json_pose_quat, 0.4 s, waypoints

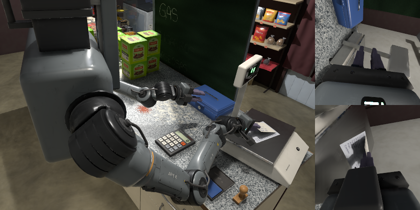R 742 -3 1131, 93 8 -36, 36 3 93, 0. L 561 208 1197, 96 0 -29, 29 0 96, 24. Base. Camera 3 -584 1796, 32 75 -58, 93 -36 5
{"right": {"position": [0.742, -0.003, 1.131], "rotation": [0.382, 0.556, 0.608, 0.418], "gripper": 0.000}, "left": {"position": [0.561, 0.208, 1.197], "rotation": [0.420, 0.569, 0.567, 0.422], "gripper": 0.024}, "base": [0.000, 0.000, 0.000]}

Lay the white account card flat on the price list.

{"right": {"position": [0.742, -0.002, 1.129], "rotation": [0.382, 0.555, 0.609, 0.419], "gripper": 0.024}}
